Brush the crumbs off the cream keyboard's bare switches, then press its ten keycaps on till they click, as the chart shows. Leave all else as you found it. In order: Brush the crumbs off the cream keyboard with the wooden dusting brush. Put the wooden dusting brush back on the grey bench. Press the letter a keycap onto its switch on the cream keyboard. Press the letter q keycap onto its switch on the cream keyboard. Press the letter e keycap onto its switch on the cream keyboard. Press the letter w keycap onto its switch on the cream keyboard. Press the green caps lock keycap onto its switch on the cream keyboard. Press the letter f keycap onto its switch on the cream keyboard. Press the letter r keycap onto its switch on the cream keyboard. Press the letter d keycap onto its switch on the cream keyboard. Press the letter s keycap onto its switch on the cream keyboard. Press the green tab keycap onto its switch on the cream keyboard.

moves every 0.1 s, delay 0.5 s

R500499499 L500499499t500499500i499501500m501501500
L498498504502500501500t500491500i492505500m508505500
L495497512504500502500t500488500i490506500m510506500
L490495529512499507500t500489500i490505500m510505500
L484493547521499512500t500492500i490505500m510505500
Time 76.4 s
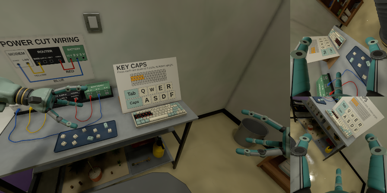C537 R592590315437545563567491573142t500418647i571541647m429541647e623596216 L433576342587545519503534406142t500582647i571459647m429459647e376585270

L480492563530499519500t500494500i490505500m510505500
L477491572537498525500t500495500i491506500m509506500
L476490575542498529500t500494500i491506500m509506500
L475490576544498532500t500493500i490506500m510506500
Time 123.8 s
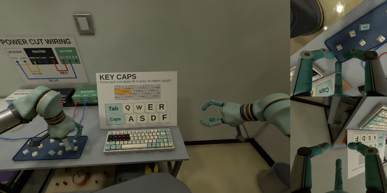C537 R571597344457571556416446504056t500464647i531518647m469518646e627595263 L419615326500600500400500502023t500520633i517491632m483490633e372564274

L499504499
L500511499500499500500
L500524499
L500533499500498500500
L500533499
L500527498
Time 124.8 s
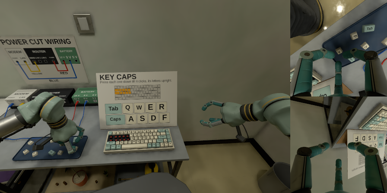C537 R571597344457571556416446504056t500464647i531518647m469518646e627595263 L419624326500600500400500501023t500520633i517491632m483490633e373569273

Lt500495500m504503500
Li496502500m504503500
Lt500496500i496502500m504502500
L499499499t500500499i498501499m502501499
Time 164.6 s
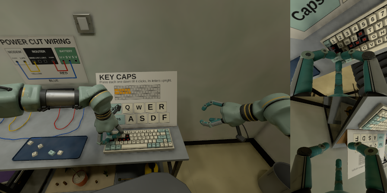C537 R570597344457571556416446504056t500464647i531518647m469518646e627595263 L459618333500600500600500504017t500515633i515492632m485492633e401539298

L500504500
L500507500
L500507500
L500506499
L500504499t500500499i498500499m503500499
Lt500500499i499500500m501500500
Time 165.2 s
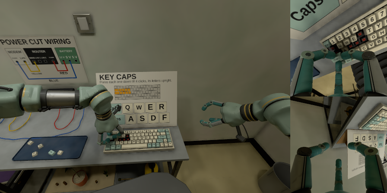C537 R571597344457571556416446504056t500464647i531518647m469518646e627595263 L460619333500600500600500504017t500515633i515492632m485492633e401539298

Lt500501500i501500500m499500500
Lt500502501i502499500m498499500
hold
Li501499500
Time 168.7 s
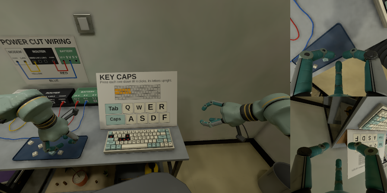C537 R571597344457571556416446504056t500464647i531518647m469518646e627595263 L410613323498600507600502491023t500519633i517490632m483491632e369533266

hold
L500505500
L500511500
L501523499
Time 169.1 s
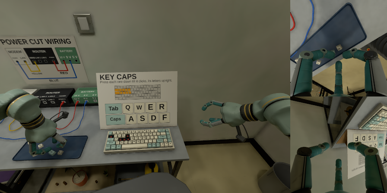C537 R571597344457571556416446504056t500464647i531518647m469518646e627595263 L403615321500600500599500489023t500519633i517490632m483491632e367534264

L501532499
L501533499
L500527499
L500517499
hold
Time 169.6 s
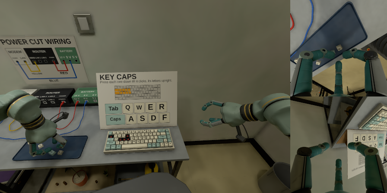C537 R571597344457571556416446504056t500464647i531518647m469518646e627595263 L403616321500600500599500489023t500519633i517490632m483491632e367535265

hold
Lt500495500i496502500m504502500
Lt500494500
Lt500495500i496502500m504502500
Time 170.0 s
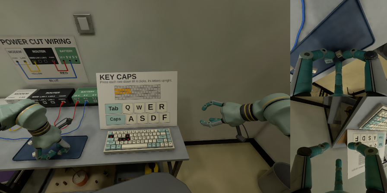C537 R571597344457571556416446504056t500464647i531518647m469518646e627595263 L403625321500600500599500489023t500519633i517490632m483491632e367540267

Lt500496500i496503500m504502500
Lt500499498i498501498m503501498
hold
Li497502497
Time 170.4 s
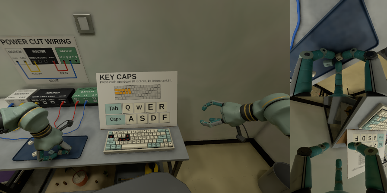C537 R571597344457571556416446504056t500464647i531518647m469518646e627595263 L403628321500600500599500489018t500517633i515491633m485491633e367542267

Lt500499499
Lt500499500i497501499
hold
hold
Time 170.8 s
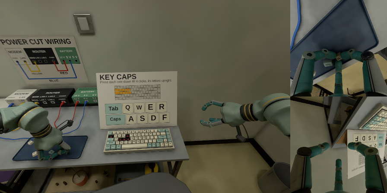C537 R571597344457571556416446504056t500464647i531518647m469518646e627595263 L403628321500600500599500489015t500514633i514492633m486492633e367542267

L501490499
L505480500500502500500
L517464502500509500500
L532453505500518500500
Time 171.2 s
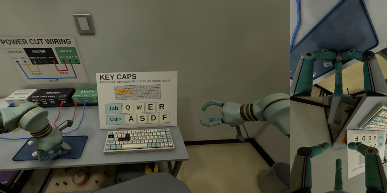C537 R571597344457571556416446504056t500464647i531518647m469518646e627595263 L403628321500600500599500489015t500515632i514492633m486492633e367542267

L551456509500529500500
L567467512500538500500e535475539
L579481514500545500500e544482548
L584491515500549500500e551487552
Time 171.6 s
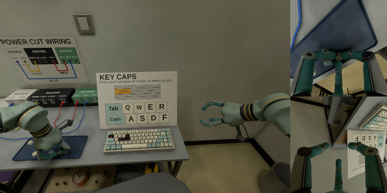C537 R571597344457571556416446504056t500464647i531518647m469518646e627595263 L404625321500600500599500489015t500515633i514492633m486492633e368539267

L586496515500552500500
L586499515499553499500
L586499515500553499500
L586501515500550499500
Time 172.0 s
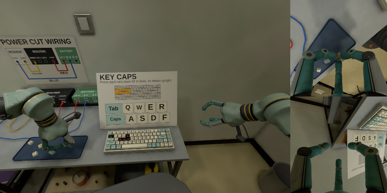C537 R571597344457571556416446504056t500464647i531518647m469518646e627595263 L419613324500600500592500460015t500515633i514492633m486492633e376531276

L583507514500545499500
L578513513500538499500
L562517510500527499500
L544517507501516500500
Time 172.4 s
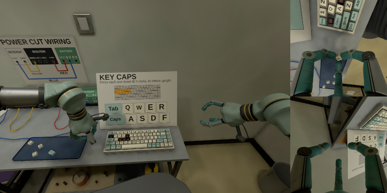C537 R571597344457571556416446504056t500464647i531518647m469518646e627595263 L445612329499600500558500418015t500515633i514492633m486492633e394529291

L524512503
L511506500501503500500
hold
hold
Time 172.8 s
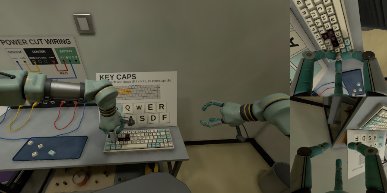C537 R571597344457571556416446504056t500464647i531518647m469518646e627595262 L470614333500600499514499401015t500515633i514492633m486492633e415531302

L500499499
hold
hold
L499502498
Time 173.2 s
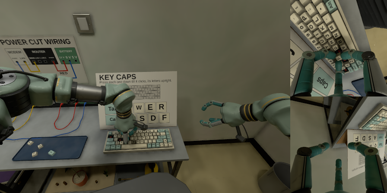C537 R570597344457571556416446504056t500464647i531518647m469518646e627595262 L479618334499600500504500400015t500515633i514492633m486492633e420534304

L498505497i497501498
L498507497
L499507498
L499506499
L499504499m502501499
L499502499t500499500i499500500m501500500
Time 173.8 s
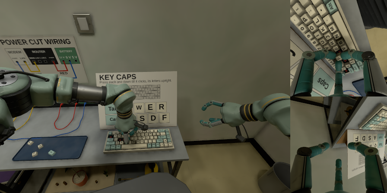C537 R570597344457571556416446504056t500464647i531518647m469518646e627595262 L479619334500600500504500400015t500515633i514492633m486492633e420534304

Lt500501500i501500500m499500500
Lt500503500i502499500m498499500
hold
Lm499499500
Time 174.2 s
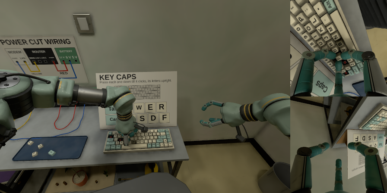C537 R570597344457571556416446504056t500464647i531518647m469518646e627595262 L479621334500600500504500400015t500515633i514492633m486492633e420535305

hold
L500496499
L500494499t500496500i497502500m504502500
L500493498t500495500i496502500
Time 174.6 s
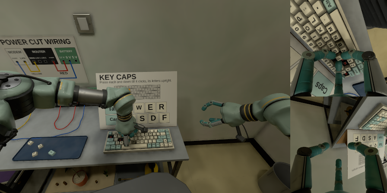C537 R570597344457571556416446504056t500464647i531518647m469518646e627595263 L479622334500600500504500400018t500517633i515492633m485492633e420536305

Lt500495500i496502500m505503500
Lt500496500i496502500m505503500
L499499498t500496500i496503500m505503500
L499501498t500496500i496503500m505503500
L499503498t500495500i495503500m505503500
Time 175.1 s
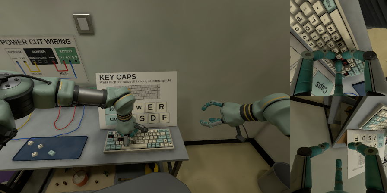C537 R570597344457571556416446504056t500464647i531518647m469518646e627595262 L479621334500600500504500400018t500517633i515492633m485491633e420536305

L500505499t500495500i495502500
L500506499t500498499i497501498m503502498
Lt500497498i496502497m505503497
Lm505503497
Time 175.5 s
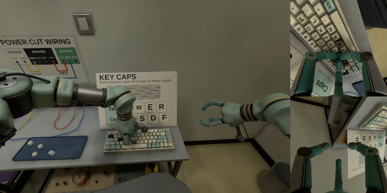C537 R570597344457571556416446504056t500464647i531518647m469518646e627595263 L479620334500600500504500400004t500510633i509495633m492495633e420535305

hold
hold
L493496498t500498499i497501498m503502498
L485488498501499499500t500504500i502499499m498499499
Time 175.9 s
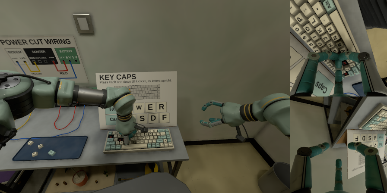C537 R570597344457571556416446504056t500464647i531518647m469518646e627595263 L479621334500600500504500400000t500507633i507496633m493496634e420536305

L466474496507496498500t500510500i508495499m492495499
L448462495515492497500t500512501i509495500m490494499
L429463492524487497500t500508500
L417470491529484497500i504498500
L411482489530481498500
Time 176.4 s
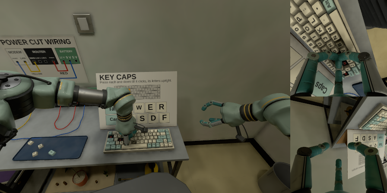C537 R570597344457571556416446504056t500464647i531518647m469518646e627595263 L478621333500600500504500400000t500508633i507496633m493496633e419535304

L409490490528479499500
L408495491521478500500
L408497492512477500500
L406497494501476499500
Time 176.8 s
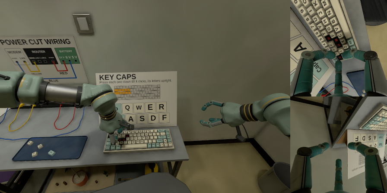C537 R570597344457571556416446504056t500464647i531518647m469518646e627595263 L459611333502598520515520403022t500519633i516491633m484491632e399527294

L405498494490476498500
L404501495480477495500
L405505496474478491500
L409510497472481488500
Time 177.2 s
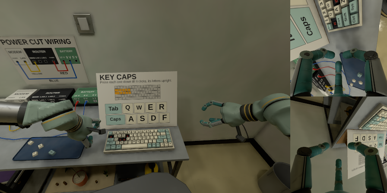C537 R571597344457571556416446504056t500464647i531518647m469518646e627595263 L431608332496590544536542417023t500520633i517491632m483490632e377527276

L415515497474484487500
L431515497480488489500
L449512497487492493500
L470507498
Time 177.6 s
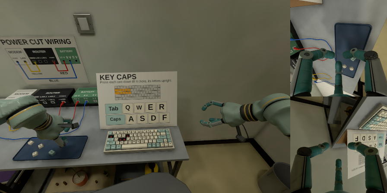C537 R571597344457571556416446504056t500464647i531518647m469518646e627596263 L402609331490596528557528423023t500520633i517491632m483490632e368528263

hold
hold
L499499499500500500500
hold
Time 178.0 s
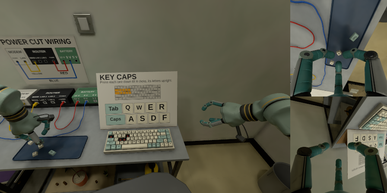C537 R571597344457571556416446504056t500464647i531518647m469518646e627595263 L379614330499600502570502429023t500520633i517491632m483490632e367532263

hold
hold
L500505498
L501512498
L501524498500501500500
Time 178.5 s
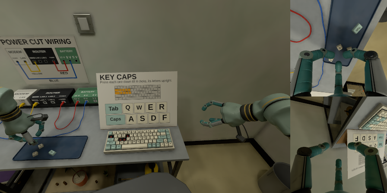C537 R571597344457571556416446504056t500464647i531518647m469518646e627596263 L375615330500600500571500430023t500520633i517491632m483490632e367533263

L501532498
L501533498
L501527499
L500516499
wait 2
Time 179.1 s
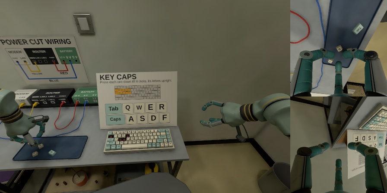C537 R571597344457571556416446504056t500464647i531518647m469518646e627595263 L376618330500600500571500430023t500520633i517491632m483490632e367535264

Lt500495500i497502500m503502500
Lt500494500i496502500m504503500
Lt500495500i496502500
Lt500496500i496502500m504502500
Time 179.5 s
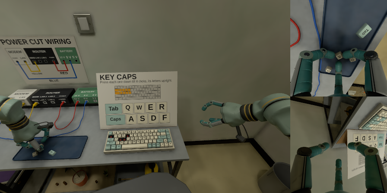C537 R571597344457571556416446504056t500464647i531518647m469518646e627595263 L376628330500600500571500429023t500520633i517491632m483490632e367541265

Lt500500499i499500499m501500499
Lt500499498i497501498m503501498
hold
hold
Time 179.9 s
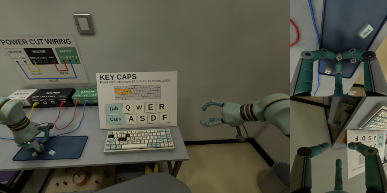C537 R571597344457571556416446504056t500464647i531518647m469518646e627595263 L376628330500600500571500429017t500516633i515492632m485492633e367541265

L503491499
L507481500500499500500
L518464501500490500500
L532453502500480500500
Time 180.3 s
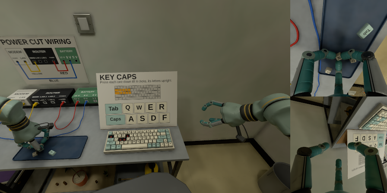C537 R571597344457571556416446504056t500464647i531518647m469518646e627595263 L376628330500600500571500429015t500514633i514492633m486492633e366541265

L551454504500467500500
L566464505500457500500
L576478506500449500500e518494525
L581489507500443500500e521504531
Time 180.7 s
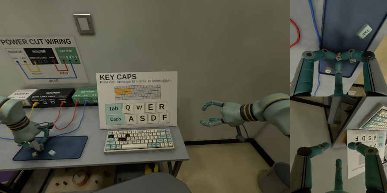C537 R571597344457571556416446504056t500464647i531518647m469518646e627595263 L377625330500600500571500430015t500514632i514492633m486492633e367538265

L582496507500439500500e522516535
L582498506500436500500e526518538
L582499506500434500500e531516540
L582499506500433499500
